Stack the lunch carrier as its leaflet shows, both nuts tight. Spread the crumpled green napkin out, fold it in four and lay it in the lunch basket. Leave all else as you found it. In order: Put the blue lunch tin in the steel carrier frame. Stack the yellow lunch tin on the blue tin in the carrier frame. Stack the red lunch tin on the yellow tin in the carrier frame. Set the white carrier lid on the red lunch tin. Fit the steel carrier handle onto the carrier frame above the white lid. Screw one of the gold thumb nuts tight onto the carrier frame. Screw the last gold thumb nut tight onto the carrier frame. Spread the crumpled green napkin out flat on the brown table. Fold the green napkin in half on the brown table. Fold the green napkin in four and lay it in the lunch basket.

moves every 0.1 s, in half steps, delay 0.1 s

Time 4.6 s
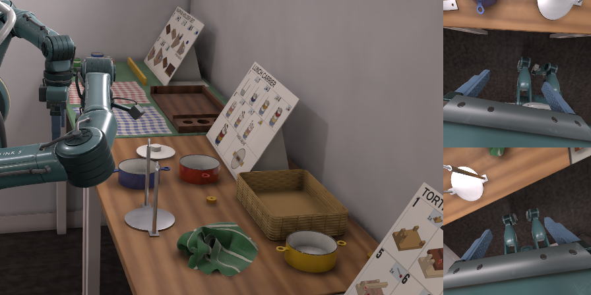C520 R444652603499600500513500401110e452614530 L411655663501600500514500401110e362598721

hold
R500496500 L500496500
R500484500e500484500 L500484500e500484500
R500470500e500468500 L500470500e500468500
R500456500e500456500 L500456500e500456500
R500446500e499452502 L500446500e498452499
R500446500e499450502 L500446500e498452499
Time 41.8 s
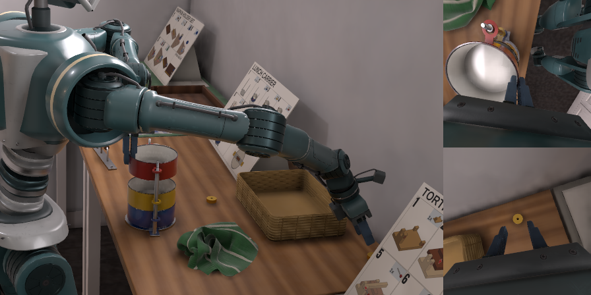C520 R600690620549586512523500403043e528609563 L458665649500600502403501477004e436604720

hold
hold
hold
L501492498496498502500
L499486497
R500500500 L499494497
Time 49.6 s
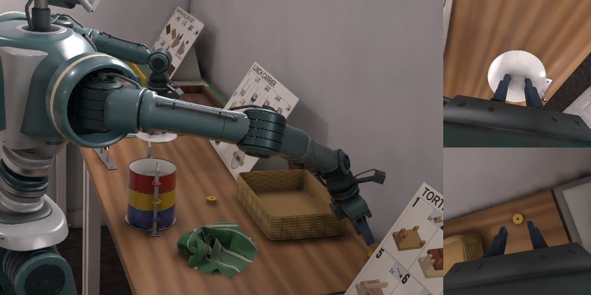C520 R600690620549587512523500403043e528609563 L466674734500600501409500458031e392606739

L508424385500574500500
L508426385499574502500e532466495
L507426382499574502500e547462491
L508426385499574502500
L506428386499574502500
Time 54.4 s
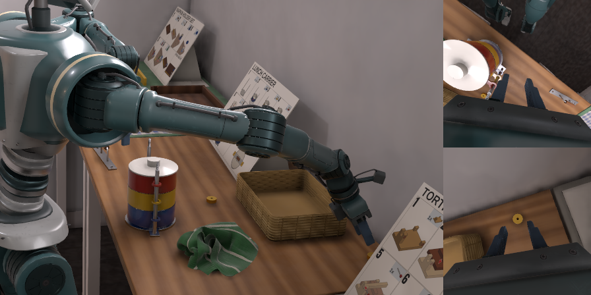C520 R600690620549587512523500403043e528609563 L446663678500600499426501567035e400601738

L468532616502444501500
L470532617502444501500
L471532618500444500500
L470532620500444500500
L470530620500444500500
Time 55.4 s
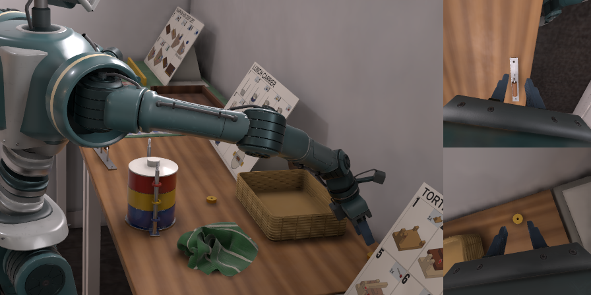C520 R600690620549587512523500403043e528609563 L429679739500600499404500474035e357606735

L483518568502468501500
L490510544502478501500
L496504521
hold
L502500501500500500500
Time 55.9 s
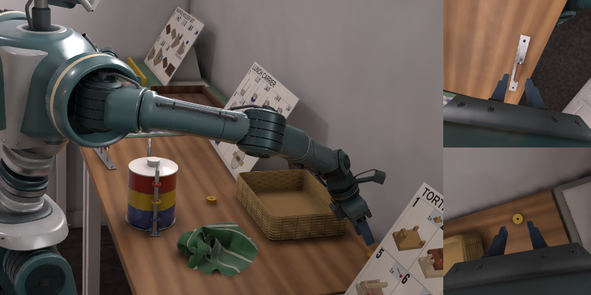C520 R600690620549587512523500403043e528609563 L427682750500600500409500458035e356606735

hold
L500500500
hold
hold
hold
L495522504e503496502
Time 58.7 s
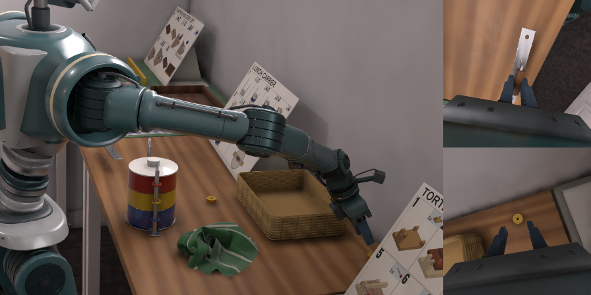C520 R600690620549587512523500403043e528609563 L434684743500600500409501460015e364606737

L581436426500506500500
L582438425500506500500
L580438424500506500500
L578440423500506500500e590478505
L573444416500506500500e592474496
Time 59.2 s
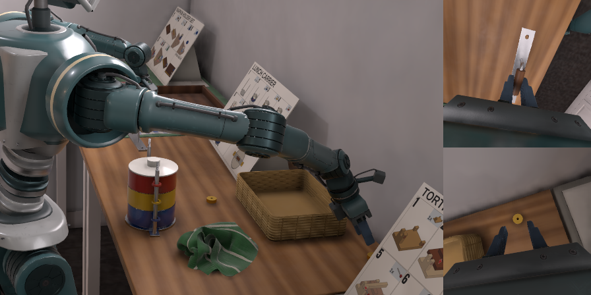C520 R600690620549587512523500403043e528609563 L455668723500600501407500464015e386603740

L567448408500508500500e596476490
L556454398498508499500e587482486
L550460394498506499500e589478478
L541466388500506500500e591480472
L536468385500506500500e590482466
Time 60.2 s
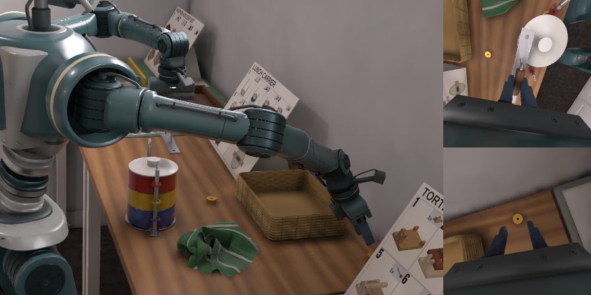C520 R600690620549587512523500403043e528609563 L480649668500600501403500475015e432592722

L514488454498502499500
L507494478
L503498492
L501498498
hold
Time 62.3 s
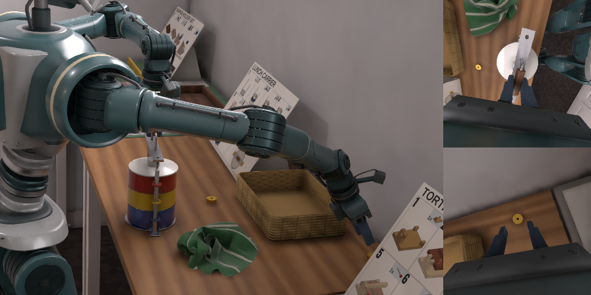C520 R600690620549587512523500403043e528609563 L471648653500600500403500477015e436592719

L498514499
L500526500e502508501
L500534500e502512501
L500530500e503512499
L498520499e501506498
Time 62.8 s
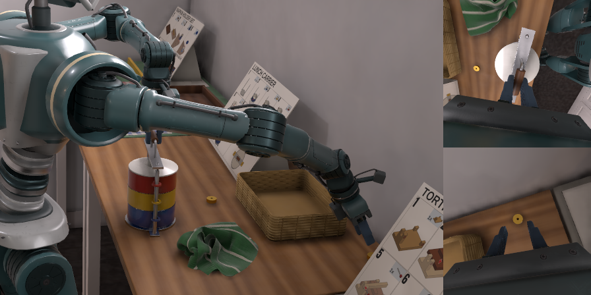C520 R600690620549587512523500403043e528609563 L471654653500600500403500477015e436595719

Le501502498
hold
L500502500
L500502500500500500500
hold
R502504501 L500502500500500500515
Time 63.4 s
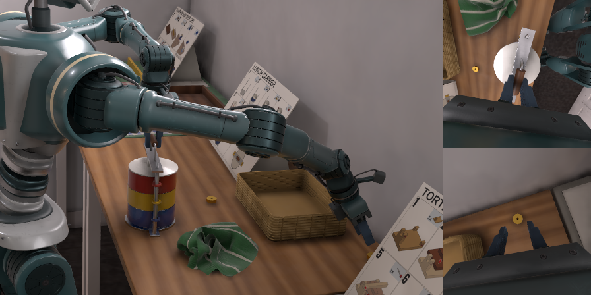C520 R600690620549587512523500403043e528609563 L471654653501600500403501477015e436595719

R511520502
R519540503
R523548501
R522544503
R522538503 L500500500
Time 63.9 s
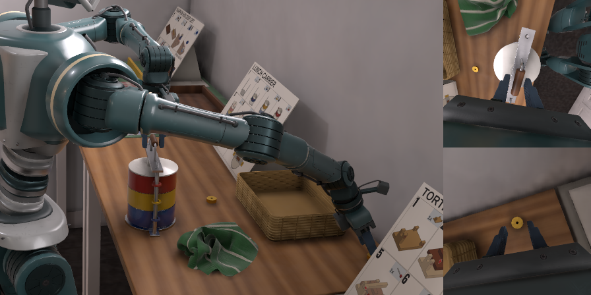C520 R604699620549587512523500403043e527616570 L471655653501600500403501477030e436595719

R518532505
R512520503
hold
hold
R500500500500500500472
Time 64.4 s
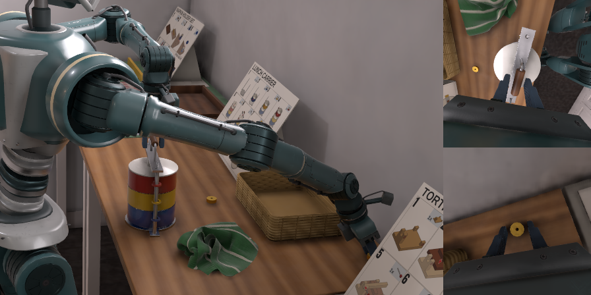C520 R607703621549586512524500403043e526621575 L471655653501600500403501477030e436595719

R501500498
hold
hold
hold
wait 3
R481480497 L500476500
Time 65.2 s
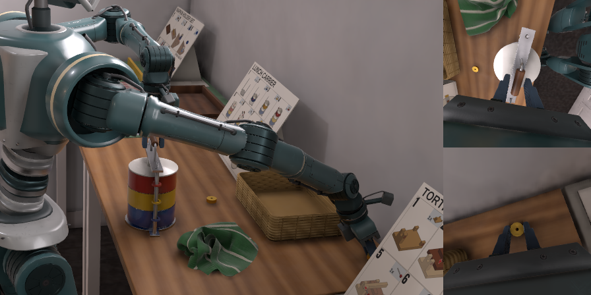C520 R607704621549587512524500403027e526621575 L471655653501600500403501477030e436595719

R456462490 L499450502500500500508
R427468480 L496432517491500496500
R407488474 L491436535477500494500
R401502475 L485470562460500492500
R411504479 L481510579445500489500
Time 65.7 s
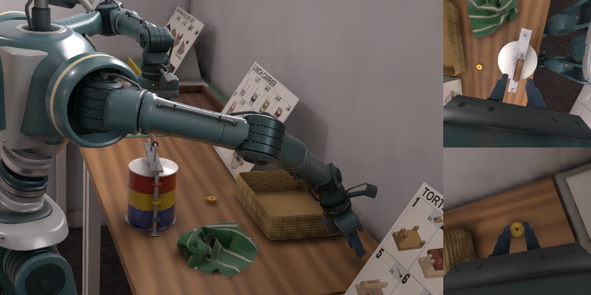C520 R591698617549586512523500403027e527610557 L470642658504599489403501477038e423594729

R433512484 L480542583434500487500
R456520490 L482558577431502485500e335594541
R474528492 L488568562435500485500e367580515
R483528496500498500515 L493570543446500488500e406564500
R491518499 L494560527459500489500
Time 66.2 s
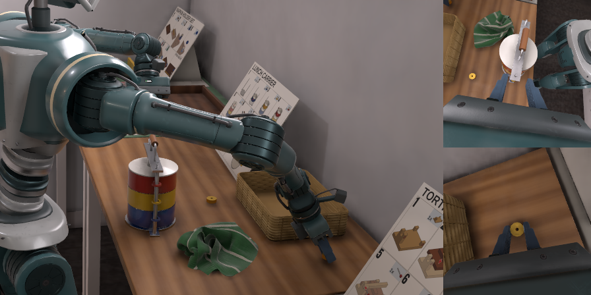C520 R577703613548587512523500403028e526611551 L466655677515577438403500477038e386616738

L498542518472500491500
L499522509486500496500
hold
hold
hold
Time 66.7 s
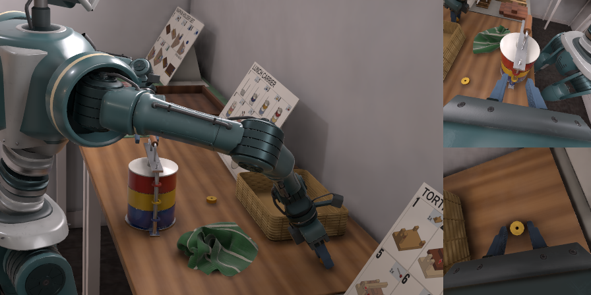C520 R577704613549586512524500403042e526611551 L465662681518564426403500477038e382621737

R500502500
R500502500498500503500
R499496497495500518500
R499490497490502537500
R501480498487502552500e509492537
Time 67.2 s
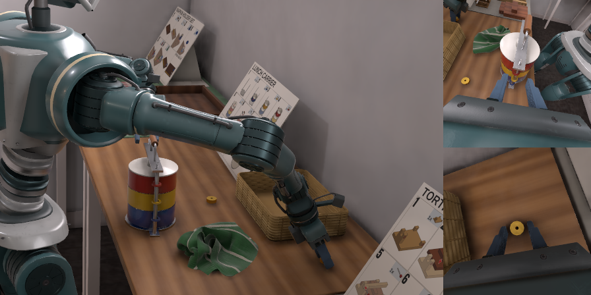C520 R577703613541591510524500403042e527609553 L465662681518565426403500477038e382621737

R497476501485500558500e506506545
R492478502489498553500
R492484502492498540500
R496492502496500521500
hold
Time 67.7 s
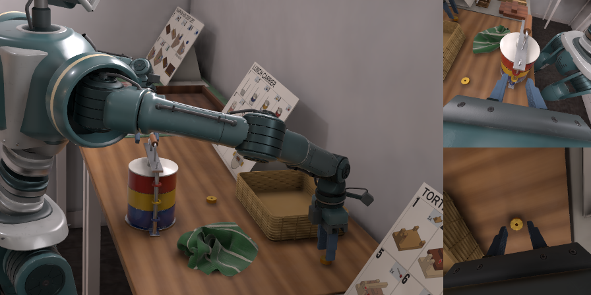C520 R576698613501600500524500403042e528612564 L465662681518565426403500477038e382621738

hold
R501500498500500500500
hold
R500500500
hold
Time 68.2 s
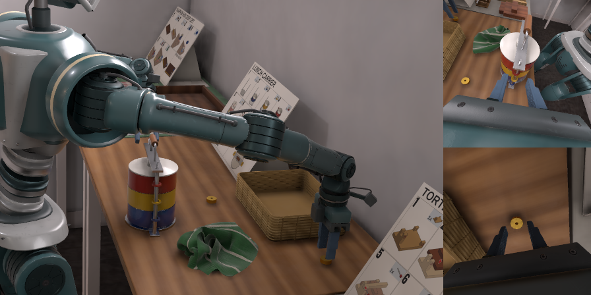C520 R576698613500600500524500403042e528612565 L465662681518565426403500477038e382621738

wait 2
R503514499
R506528502
R504534501
R502528501
R500516500
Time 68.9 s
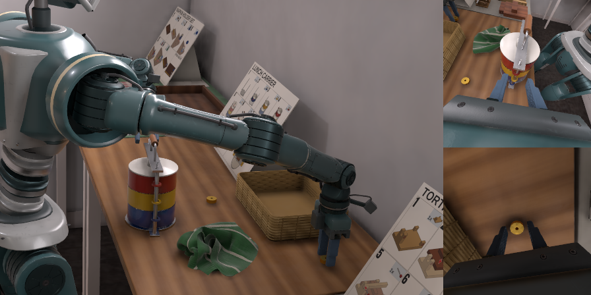C520 R577704613500600500524500403042e527616567 L465662681518565426403500477038e382621738

hold
hold
R500500500500500500472
hold
hold
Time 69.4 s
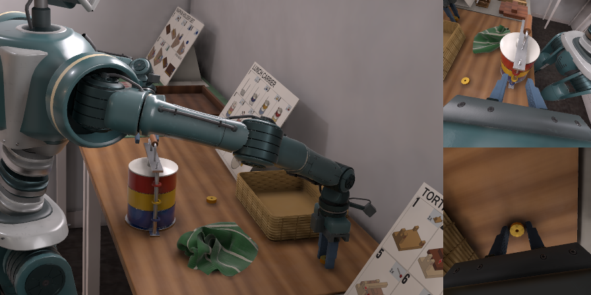C520 R577705613500600500524500403028e527616567 L465662681518565426403500477038e382621738

hold
hold
hold
R493472503500496500500
R481444504500488500500
R446428512500470500500
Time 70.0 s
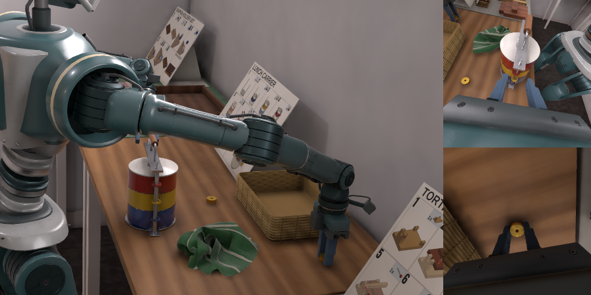C520 R575699614500600500527500404027e528612564 L465662681518565426403500477038e382621738

R408432518500450500500
R389432522500440500500
R383430523500436500500
R385430524499436502500
R385430524499436502500e495464482
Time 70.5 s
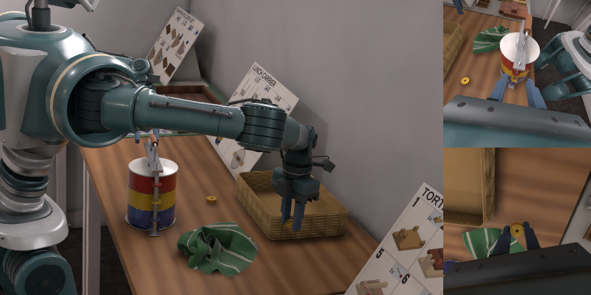C520 R548681619501600501571500429027e526601551 L465662680518565426403500477038e382621737

R384434526499438502500e497466491
R380436525499436502500e498470499
R380440525499436502500e500472514
R377442526499436502500e502470526
R376448527499436502500e504468537
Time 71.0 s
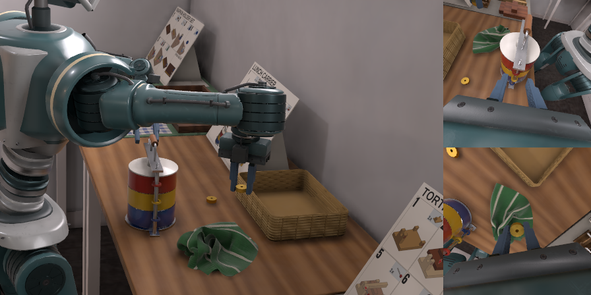C520 R518665625500600500598500478027e526593552 L465662680518565426403500477038e382621737

R373450528500436500500
R371452527500436500500
R374454526499436502500
R380456525499440502500
R392462524499446502500
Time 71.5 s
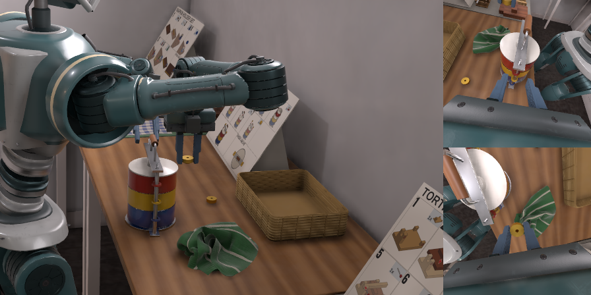C520 R486653631500600500594500534027e526585569 L465662681518565426403500477038e382621738

R417470519500458500500
R443480513502472501500e489480548
R472490505501488503500e493486522
hold
R499500502500500500500
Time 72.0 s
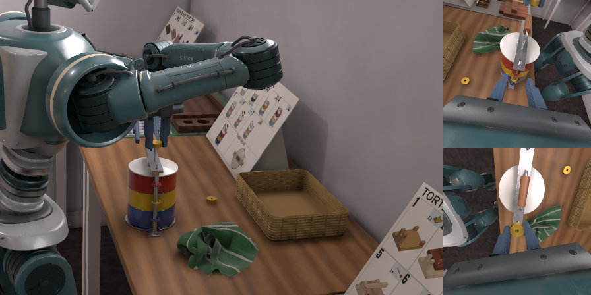C520 R473648634500600500585500553027e524580580 L465662680518565426403500477038e382621737

hold
hold
hold
hold
R506518492
R511536488
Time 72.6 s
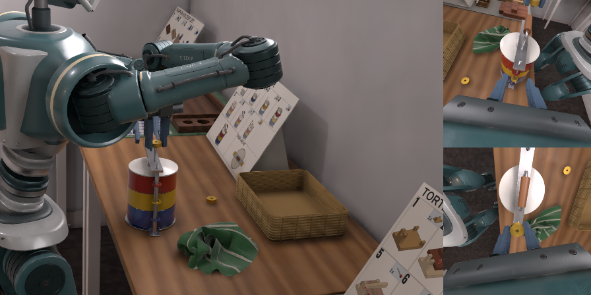C520 R473649634500600500584500554027e525581580 L465662681518565426403500477038e382621738

R509540489
R504532493
R501526498
R500522500
hold
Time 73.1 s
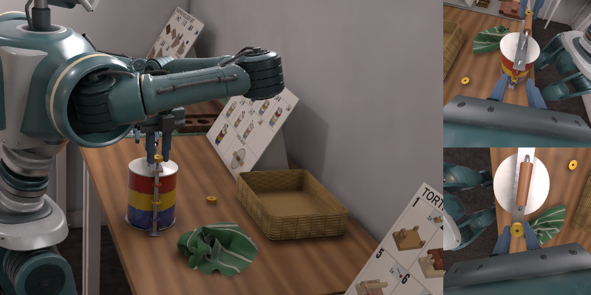C520 R475658632500600500585500553027e526586580 L465662681518565426403500477038e382621737

R500506500
hold
hold
hold
R500506500 L506516484
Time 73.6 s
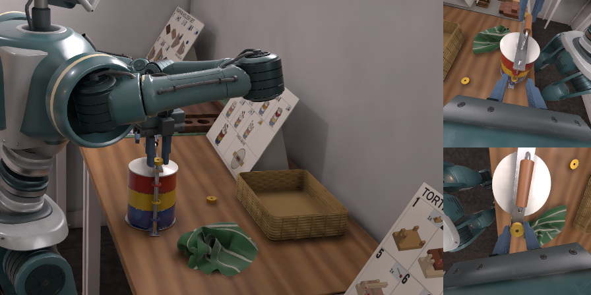C520 R475658632500600500585500553027e526586580 L465662681518565426403500477038e382621738

R500512500500508500500 L510530468
R500512500500548500500 L511534462
R500506500502594501500e499498502 L510530468
R500506500501618503500 L509526472
R499506502501626503500e498496503 L507522476500500500474
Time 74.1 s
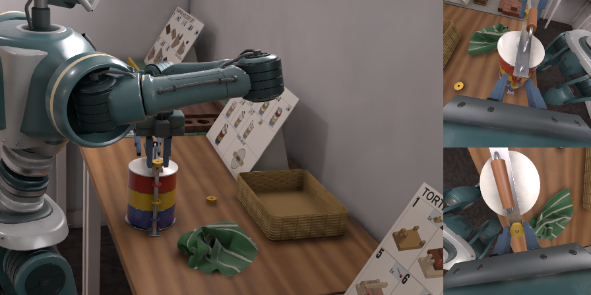C520 R475659632500600500600500502027e526587580 L467670672518565426403500477038e387626736

R497506501501624503500 L503512485
R497506501502626501500
R497506501502626501500e498496503 L500500500
R496506502501628503500
R498506503501626503500
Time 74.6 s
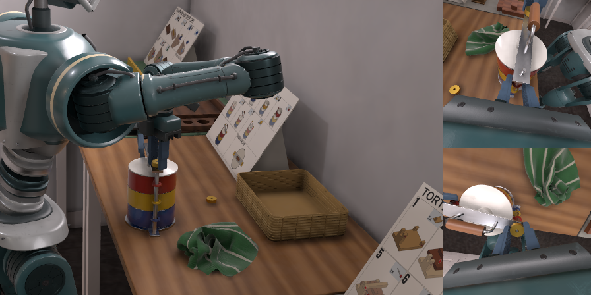C520 R475659632501600500547500412027e526585581 L468672670518565426403500477022e388627736

R498506503501626503500e499498504
R498506503502626501500
R498506503503624502500
R498506503503626502500e497494501
R499506504503626502500
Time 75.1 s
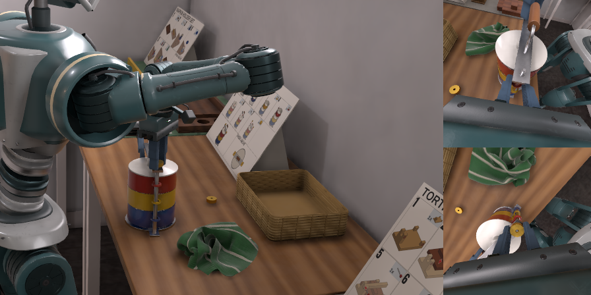C520 R474660632500600500442500418027e525584581 L468672670518565426403500477022e388627736

R499506504502626501500
R499506504502626501500
R499506504502628501500e498492503
R499506504502626501500
R501506503502626501500
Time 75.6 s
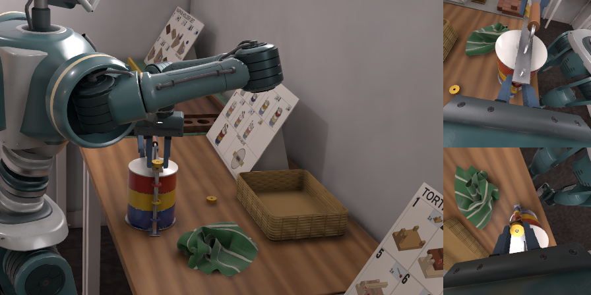C520 R475660632500600499401500515027e525582581 L467672670518565426403500477022e388627736

R501506503502626501500
R501506503502628501500e499494502
R501506503502628501500
R501506503502626501500
R501506503502624501500e499494502
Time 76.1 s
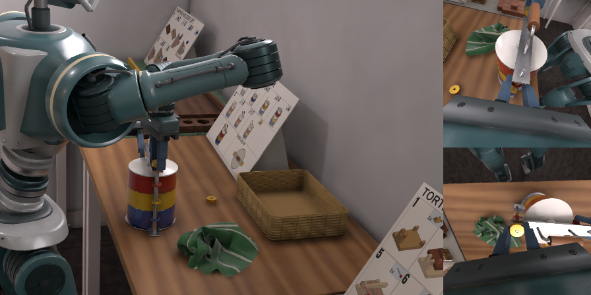C520 R475660632500600499470501595027e524580581 L467672670518565426403500477022e388627736

R501506503502624501500
R501506503502618501500
R501504503502578501500e497494501
R501504503502534501500
hold
